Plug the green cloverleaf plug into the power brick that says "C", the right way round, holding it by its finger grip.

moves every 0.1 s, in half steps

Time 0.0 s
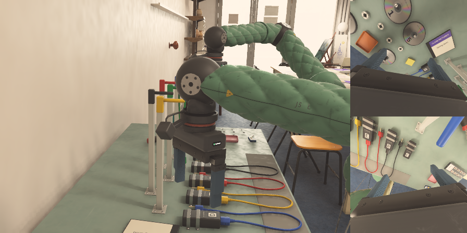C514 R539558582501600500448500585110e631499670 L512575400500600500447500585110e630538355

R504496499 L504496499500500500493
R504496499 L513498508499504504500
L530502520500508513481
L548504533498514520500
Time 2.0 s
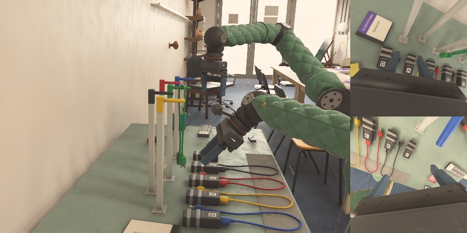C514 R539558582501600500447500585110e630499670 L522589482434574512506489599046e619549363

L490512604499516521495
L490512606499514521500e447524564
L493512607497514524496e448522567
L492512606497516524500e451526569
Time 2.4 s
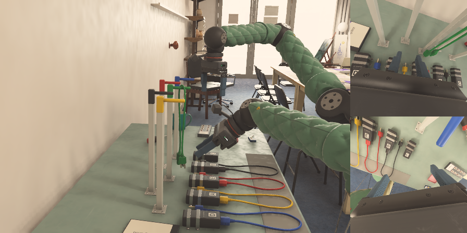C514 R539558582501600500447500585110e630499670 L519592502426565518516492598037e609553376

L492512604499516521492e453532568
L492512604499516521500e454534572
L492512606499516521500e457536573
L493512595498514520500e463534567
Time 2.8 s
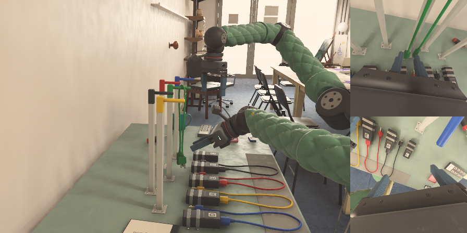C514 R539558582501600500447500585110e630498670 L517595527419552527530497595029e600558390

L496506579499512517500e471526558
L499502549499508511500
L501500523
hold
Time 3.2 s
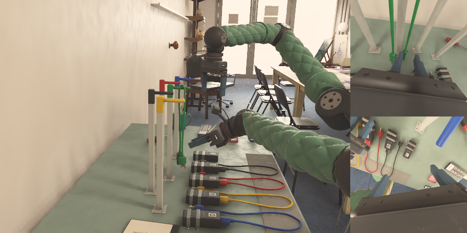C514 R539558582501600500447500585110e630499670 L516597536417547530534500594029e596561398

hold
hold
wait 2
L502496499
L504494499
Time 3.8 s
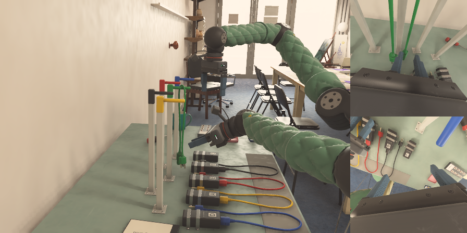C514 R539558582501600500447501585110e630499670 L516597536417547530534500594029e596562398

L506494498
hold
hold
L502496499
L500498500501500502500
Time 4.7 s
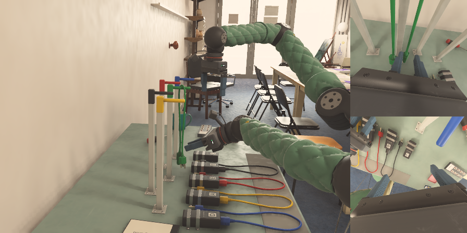C514 R539558582501600500447501585110e630499670 L512601536415543532535499594029e596566398

L466528505
L469518508501500504500
L474514511
L482508508
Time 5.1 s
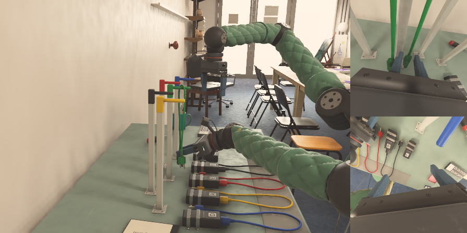C514 R539558582501600500447501585110e630499670 L505605538415541532535499594029e595572401

L491502505
hold
hold
L504496499500500500471
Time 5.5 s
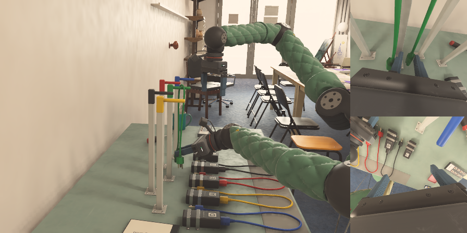C514 R539558582501600500447500585110e630498670 L504606538415541532535499594029e594572402

hold
L502496499
hold
hold
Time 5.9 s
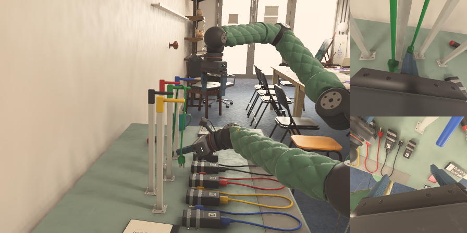C514 R539558582501600500447501585110e630499670 L504606538415541532535499594000e594572402

hold
hold
hold
hold
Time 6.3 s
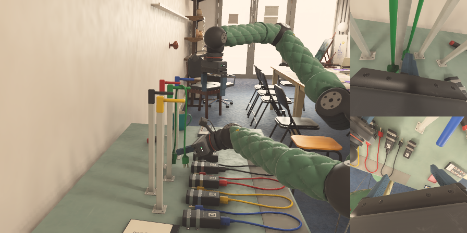C514 R539558582501600500447501585110e630499670 L504606538415541532535499594000e594572402

hold
hold
hold
hold
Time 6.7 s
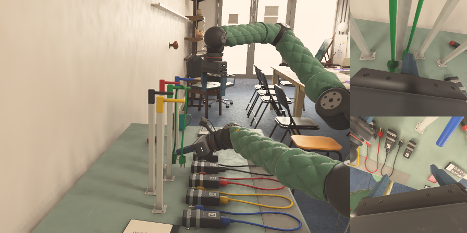C514 R539558582501600500447501585110e630499670 L504606538415541532535499594000e594572402

hold
hold
hold
hold
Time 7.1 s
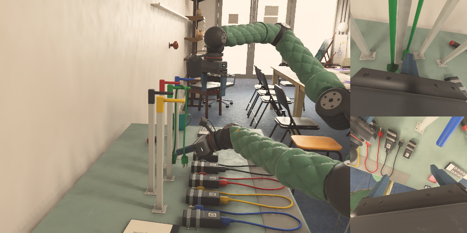C514 R539558582501600500447501585110e630499670 L504606538415541532535499594000e594572402

hold
hold
hold
hold
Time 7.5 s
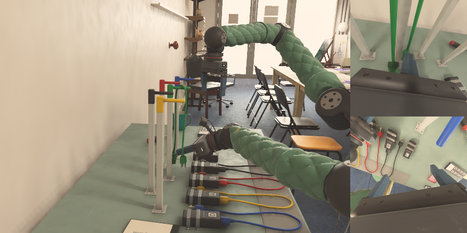C514 R539558582501600500447500585110e630499670 L504606538415541532535499594000e594572402

hold
hold
hold
hold
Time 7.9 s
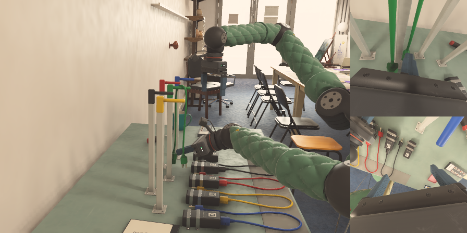C514 R539558582501600500447501585110e630499670 L504606538415541532535499594000e594572402

hold
hold
hold
hold
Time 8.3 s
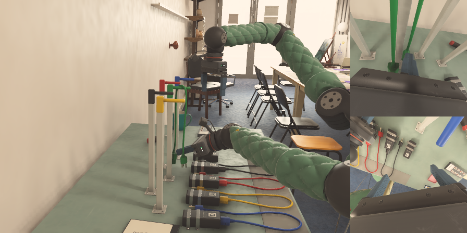C514 R539558582501600500447501585110e630499670 L504606538415541532535499594000e594572402

hold
hold
hold
hold
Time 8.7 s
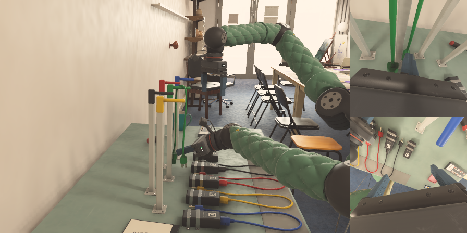C514 R539558582501600500447501585110e630499670 L504606538415541532535499594000e594572402

hold
L510494497
L515490495500500500510
L520484491500500500506e502488493
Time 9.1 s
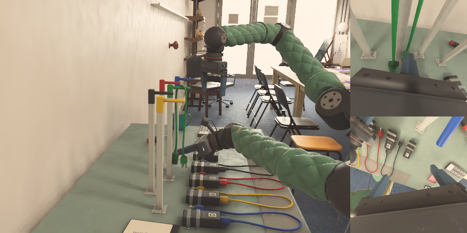C514 R539558582501600500447501585110e630499670 L505605537415541532535499594000e595572401

L527480491500500500519
L530478490
R502496499 L529476491500500500523
L525480492
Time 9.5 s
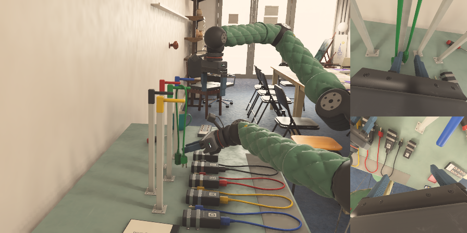C514 R539558582501600500447501585110e630499670 L511601535415541532535499594031e596569398

L519484494
L513490496
hold
hold
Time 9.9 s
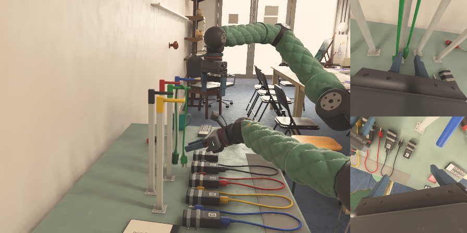C514 R539558582501600500447501585110e630499670 L513600535415541532535499594031e597568396

hold
hold
hold
hold
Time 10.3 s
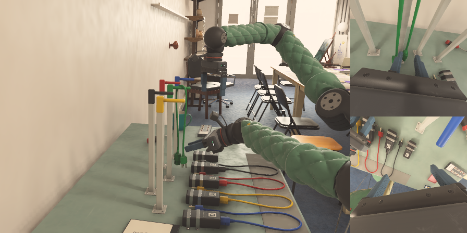C514 R539558582501600500447501585110e630499670 L513600535415541532535499594031e597568396

hold
hold
hold
hold
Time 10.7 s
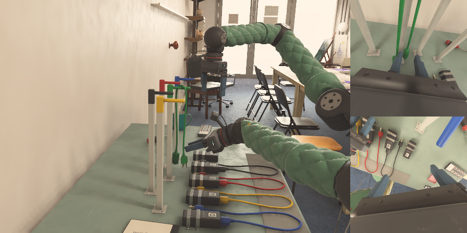C514 R539558582501600500447501585110e630499670 L513600535415541532535499594031e597568396

hold
hold
hold
hold
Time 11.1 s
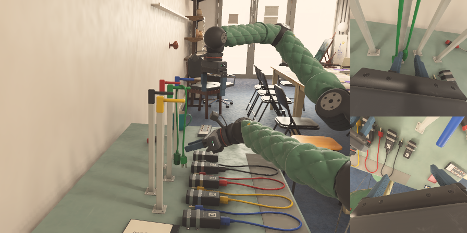C514 R539558582501600500447501585110e630499670 L513600535415541532535499594031e597568396

hold
hold
hold
hold
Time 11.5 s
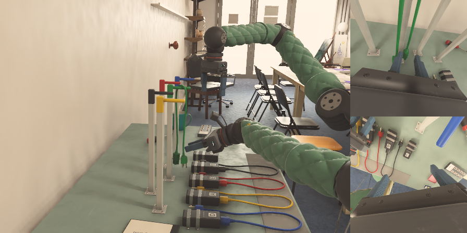C514 R539558582501600500447501585110e630499670 L513600535415541532535499594031e597568396

hold
hold
hold
hold
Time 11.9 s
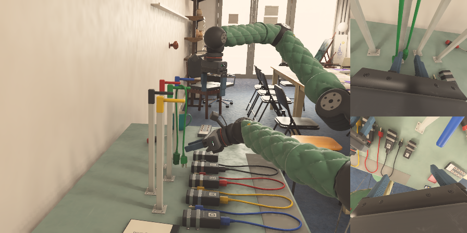C514 R539558582501600500447501585110e630499670 L513600535415541532535499594031e597568396

hold
hold
L498498501500492500497
L495498504500482500500
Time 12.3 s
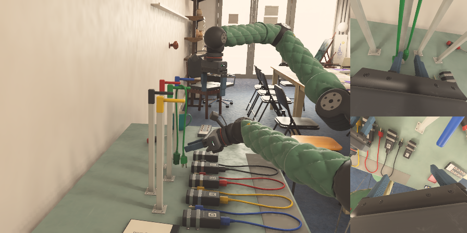C514 R539558582501600500447500585110e630499670 L512600535414541529532499595030e596568397

L492500509500474500500e479506551
L490502508500470500500e476508562
L489504510499466498500e476508567
L485506507499468498500
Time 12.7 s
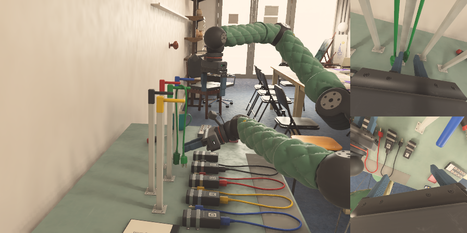C514 R539559582501600500447500585110e630499670 L509601537410542510510499599028e592569408

L483506506500474500500
L477508501500484500500
L474512498
L473512496
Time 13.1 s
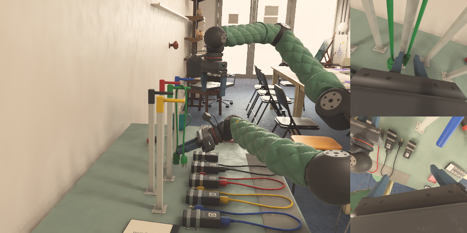C514 R539558582501600500447500585110e630499670 L504604537409542501500499600028e590572416

L480508498e497506511
L485506501
hold
hold
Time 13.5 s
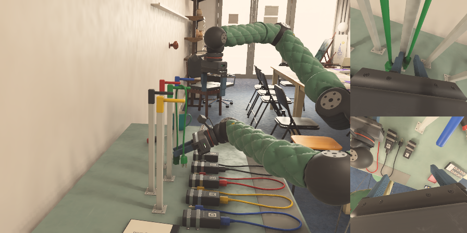C514 R539558582501600500447501585110e630498670 L501606537409542501501499600028e590572417

L502496499
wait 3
L502496499500500500472
hold
hold
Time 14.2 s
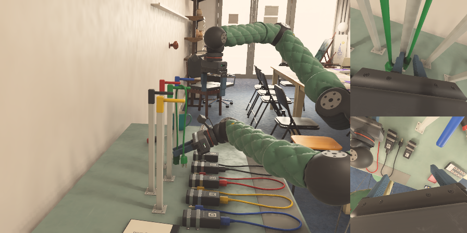C514 R539558582501600500447501585110e630498670 L501606537409542501501499600018e590573417

hold
hold
hold
hold
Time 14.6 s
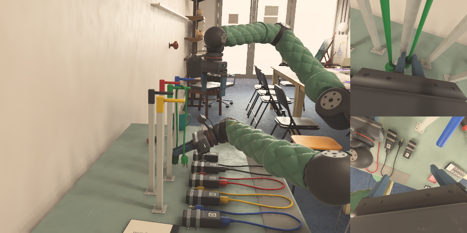C514 R539558582501600500447500585110e630498670 L501606537409542501501499600017e590573417

hold
R513492500500502500495 L526486496492500501500
R523486499501506502485 L552474491484500501500
R535478499501508502500 L576462488477502501500e498448494
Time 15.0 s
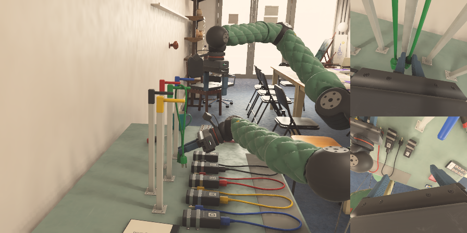C514 R542557582500600500450500586098e632498670 L507603536409542498501507600017e590570416

R540472500499510503478 L588454486471502501500e502432493
R540470500499510503500 L589446483467504502500e503424497
R536470501501510502494 L585444485463504504500e504420505
R530462503500512500500 L573432487461506504500e506410506
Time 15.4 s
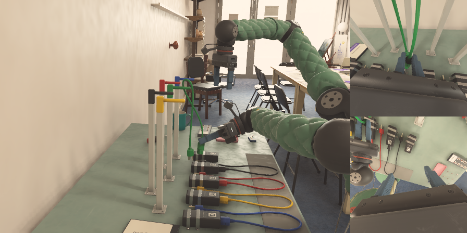C514 R549551582499600500456499590081e641495670 L525592533408538492504531595017e591553414

R527462504500512500495 L560430491462508506500e509414508
R521458506501510502500 L544422492465510507500e513410508
R517456507499510503497 L532418496465512509500e517408507
R513454508498510501500e501512508 L523416499466514511500e521410506
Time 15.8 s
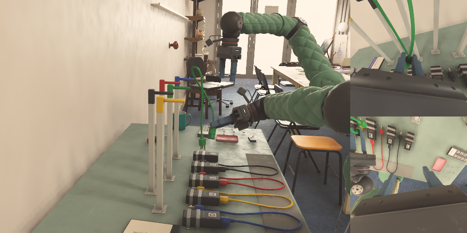C514 R553543584498600500464500593073e648492669 L533576532405530491509554583017e594534414

R511452507500510500497e485530518 L515414501466516513500e525410505
R509456508500508500500e485520511 L511416503468516512500e528414503
R509454508501508502497 L509414501468516511500e532414502
R509452508501510502500 L513412500468516511500e535418499
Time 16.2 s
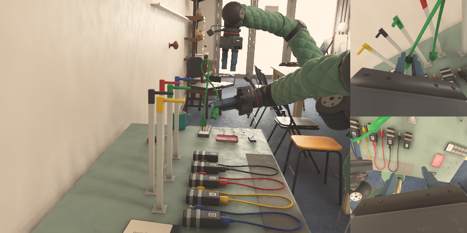C514 R554534586497600500470500595067e648494670 L535559532402521496513573567017e601514414

R511452507501510502497 L513412500468516512500e537424498
R509452508501508502500 L513412502466518513500e542424499
R507454508501508502500 L511414503468516512500e543428496
R506456511500510500500 L511418507470518512500e543434496
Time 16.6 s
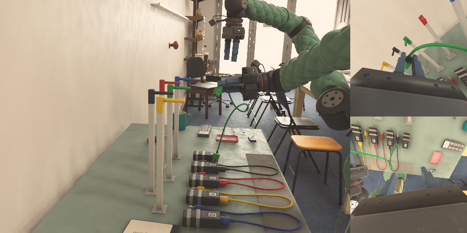C514 R555524588496600500476499597064e652491668 L537541533401512504512588546017e610497413

R508454510498510501495 L512420511470520512500e542440493
R509456508499508503500e487508506 L516428516475524512500e539452489
R509454508501508502497e473524515 L518434524477528512500
R507454508501508502500e477514507 L519444532480530511500
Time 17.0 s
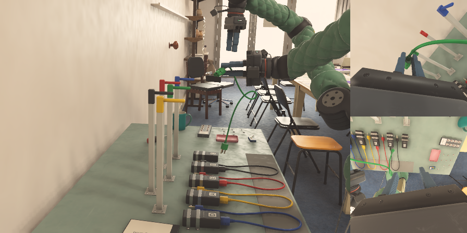C514 R557515590495600500482499598056e652491669 L540527537402506520511596526017e620485410

R504454507501510502497 L521450537485532511500
R508452504501510502500 L523456539489536510500
R509452501500510500496 L524460541489538510500
R506452500500512500500 L524468543492538509500
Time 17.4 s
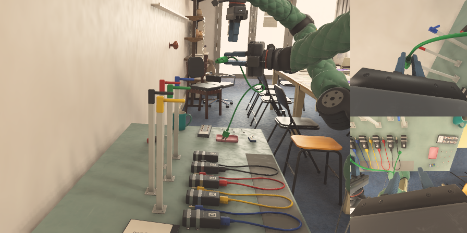C514 R557506590495600500490499599049e654488667 L544519546410502543509599514017e624483405

R503454497501512502496 L524472547494538508500e493520484
R501456489499514503500e482488489 L524478549494538508500
R502458480499514503491e463500497 L526478553494540508500
R497468472499514503500e465490490 L525480551496540506500
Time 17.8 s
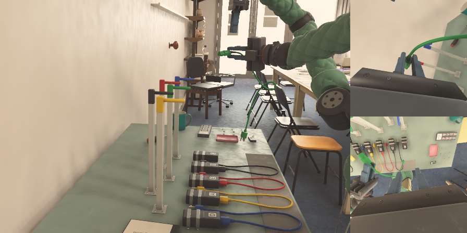C514 R557498588493600500500500600036e652485664 L549515556425500566506600508017e623486401

R495478464501512502500e474474479 L526480548497540505500
R495484458501512502500e465482484 L529480545498538507500
R494492456499512503500e449498493 L529480545496538508500
R492498456499510503500e455494490 L528482548496540506500
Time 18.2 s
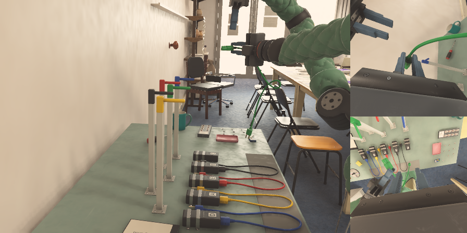C514 R555495580492600501508499600036e647481661 L553512564443499582503600504017e618494399

R493498458499508503500e470480480 L526482548496538506500
R496496463498508501500 L525484538497532505500
R499496471500506500500 L522484529499526504500
R500496481501504502500 L516490516499516503500
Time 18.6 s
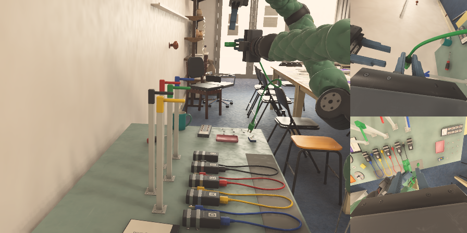C514 R553496572492600502514499599036e644477657 L558509573465500594500600500017e612502400

L506494506500508500500
L505496503
hold
hold
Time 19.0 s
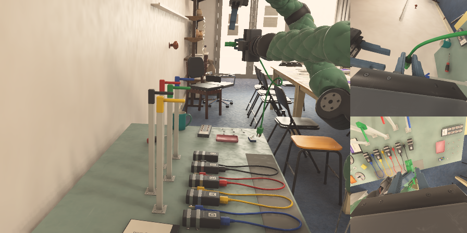C514 R553496572491600502514500599036e644476656 L558509574467500594500600500017e611504401

hold
hold
hold
R506496498
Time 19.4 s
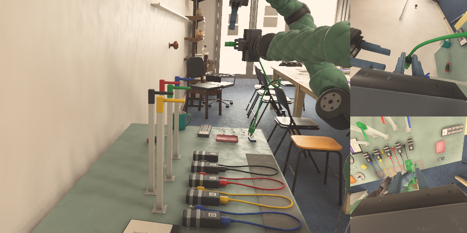C514 R553496572491600502514500599036e644476656 L558509574467500594500600500017e611504401

R508494498 L504496501
hold
hold
hold
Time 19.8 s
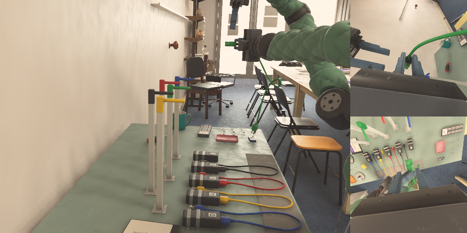C514 R553495572491600502514500599036e644476656 L558508574467500594500600500017e611504401

hold
hold
hold
hold
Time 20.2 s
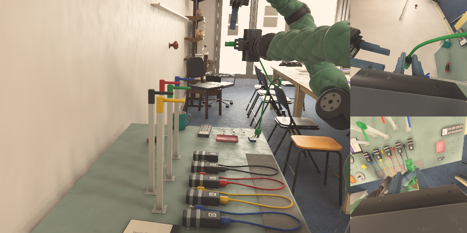C514 R553495572491600502514500599036e644476656 L558509574467500594500600500017e611504401

hold
hold
hold
hold
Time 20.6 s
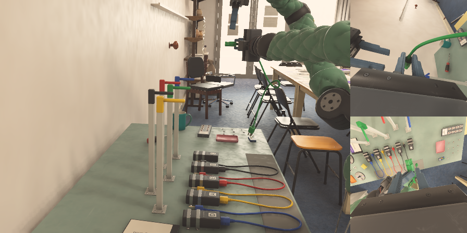C514 R553495572491600502514500599036e644476656 L558509574467500594500600500017e611504401

hold
hold
hold
hold
